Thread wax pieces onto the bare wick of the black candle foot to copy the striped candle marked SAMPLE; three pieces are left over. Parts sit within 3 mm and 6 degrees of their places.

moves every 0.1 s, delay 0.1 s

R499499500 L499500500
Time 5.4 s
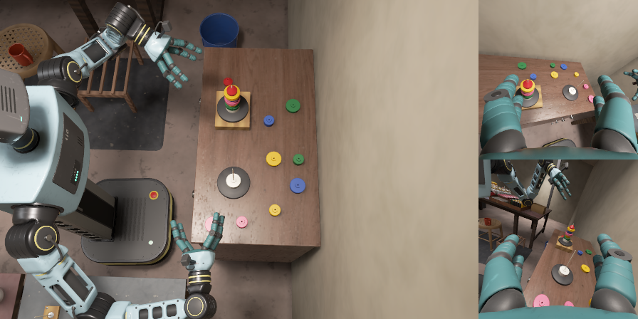C570 R465767297492507599594467510112t519434631i519566631m481566631r481434631e396782236 L457742407579550463476469408112t519566631i519434631m481434631r481566631e381778454

B501503499
B502511495
L499500501 B504521491
B506532486
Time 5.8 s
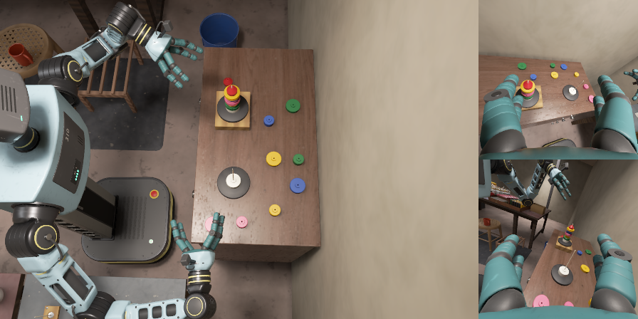C570 R465767297493507600594467509112t519434631i519566631m481566631r481434631e396782238 L458742407578550463476470408112t519566631i519434631m481434631r481566631e382778456

B508542482
B509550478
B511557476
B512562473
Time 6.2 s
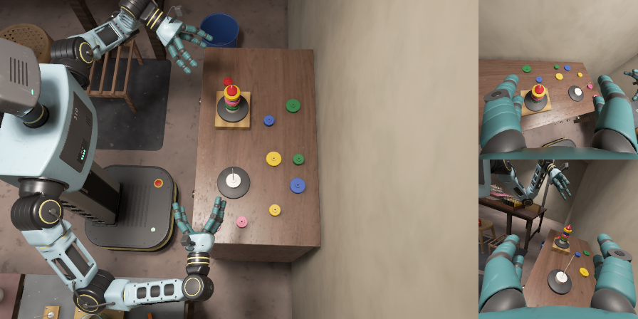C570 R466766311498507600594467504112t519434631i519566631m481566631r481434631e393782252 L465742421576550458471469409112t519566631i519434631m481434631r481566631e391779470

B513565472
R499500501 B513567471
B513567471
B513564472
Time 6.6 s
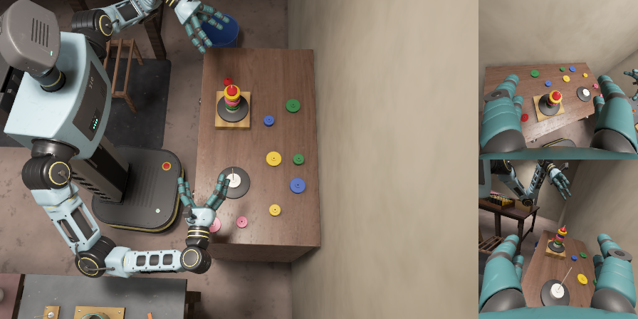C570 R469767328507507600594467496112t519434631i519566631m481566631r481434631e391782275 L477742438572550452463469412112t519566631i519434631m481434631r481566631e407778493

B512560474
B510554477
B509547480
B507538484
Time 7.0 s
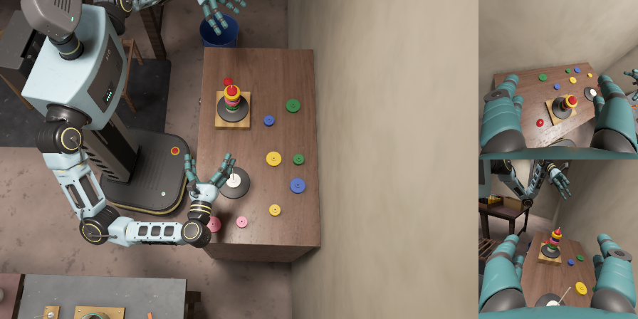C570 R473767344514507599594467489112t519434631i519566631m481566631r481434631e391782298 L489743454569550447457469415112t519566631i519434631m481434631r481566631e423778514

B505528487
B503518491
B501508497
hold
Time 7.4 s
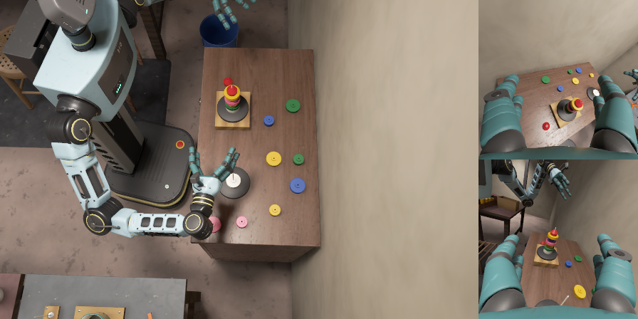C570 R475767349517507598593467486112t519434631i519566631m481566631r481434631e390782308 L495742458567550445454470416112t519566631i519434631m481434631r481566631e431780523

hold
hold
hold
hold
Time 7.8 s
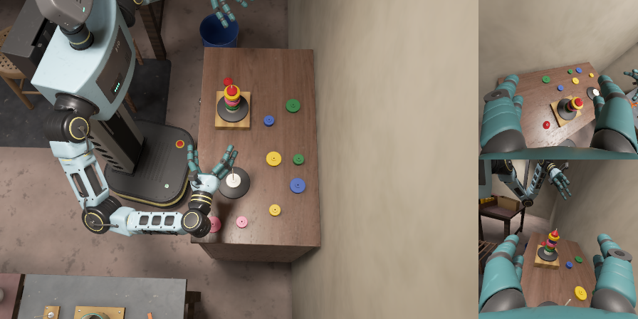C570 R474767349517507598593467486112t519434631i519566631m481566631r481434631e390782309 L494742458567550445454470416112t519566631i519434631m481434631r481566631e431780523

hold
hold
hold
hold
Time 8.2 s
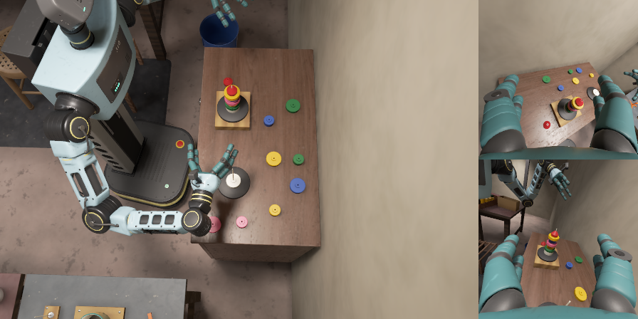C570 R474766350517507598593467486112t519434631i519566631m481566631r481434631e390782309 L494742459567550445454469416112t519566631i519434631m481434631r481566631e431780523

hold
L498501503
hold
hold
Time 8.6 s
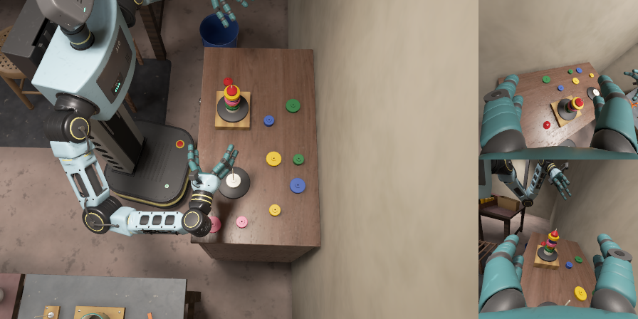C570 R474766350517507598593467486112t519434631i519566631m481566631r481434631e390782309 L494742458567550445454470416112t519566631i519434631m481434631r481566631e431780523

R499500500500502501500 L502507500501500500500t500493500i500507500m500507500r500493500
R500500498500505502500 L506513497t500488500i500512500m500512500r500488500
R502499495499509505500 L514523492503499500500t500488500i500512500m500512500r500488500
R503499493499513507500 L520532487504498500500t500489500i500511500m500511500r500489500
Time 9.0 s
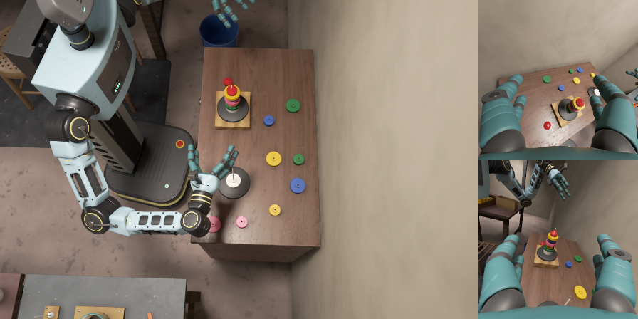C570 R475766349521507598593469483112t519434631i519566631m481566631r481434631e389782308 L496745457567551446455471416095t519555631i519444631m481444631r481556631e430781523

R505498490498517509500 L527542482505498500500t500489500i500511500m500511500r500489500
R506498487498520511500 L532550479506497500500t500498500i500504500m500504500r500496500
R508498486498522512500 L536555477507497500500t500489500i500517500m500517500r500483500
R508498485498523512500 L537558475507497500500t500499500i500501500m500501500r500499500
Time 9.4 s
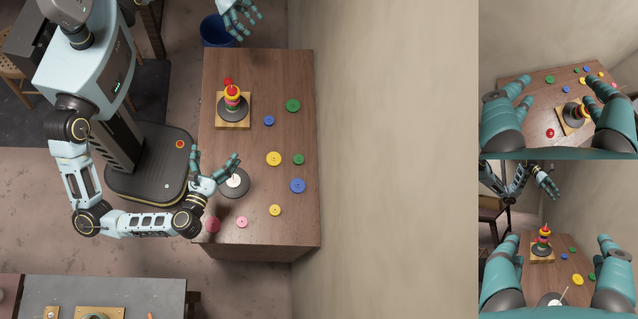C570 R477766346535512593592477468112t519434631i519566631m481566631r481434631e384781306 L504756451568554450457475413079t519547631i519452631m481452631r481548631e430781523

R508498485498524512500 L538559474507497499500t500489499i500515499m500515499r500485499
R508497485498524512500 L538559474507498499500t500502499i500497499m500497499r500503499
R508497486498524512500 L538558474508498499500t500502500
R508497486498523512500 L538558474508498499500
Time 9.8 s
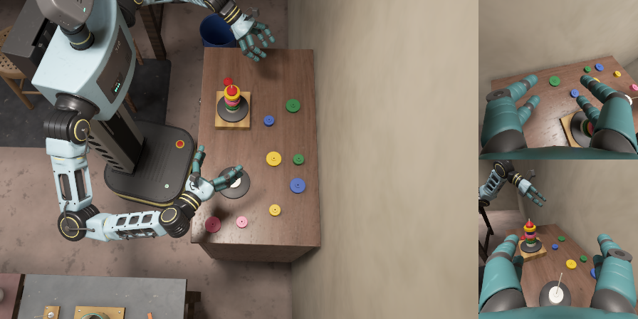C570 R481765340555519581583488446112t519434631i519566631m481566631r481434631e376776302 L517774443569557456459481411064t519541631i519461631m481461631r481539631e433783519

R508497486498523512500 L538558473508497500500i500497500m500497500r500503500
R507497486498523512500e489469486 L538558473508497500500
R507497486498523512500e490463485 L538558473508497500500
R507497486498524512500e493460486 L538557473507497499500
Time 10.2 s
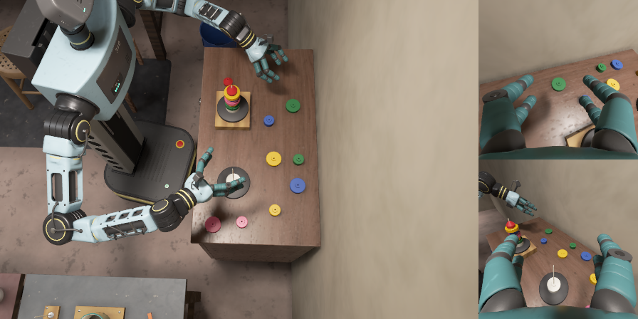C570 R484765335570529565569497428112t519434631i519566631m481566631r481434631e370768298 L529792434570561463462489408072t519544631i519456631m481456631r481544631e439788509

R507497486498524512500e496459488 L536555474507497499500
R508497486498524512500 L533551476506498499500
R508496486498523512500 L527542480505498499500
R508496486498523512500 L520532485504499499500
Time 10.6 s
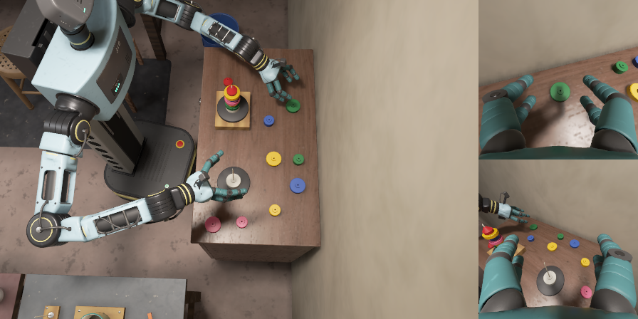C570 R487765330579541546549504413112t519434631i519566631m481566631r481434631e367753293 L540808426571563470464496407072t519544631i519456631m481456631r481544631e444791496

R509496486497524512500 L513521490503499499500
R509496486498524512500 L508514495
R510496486498525512500
R510496486498525512500
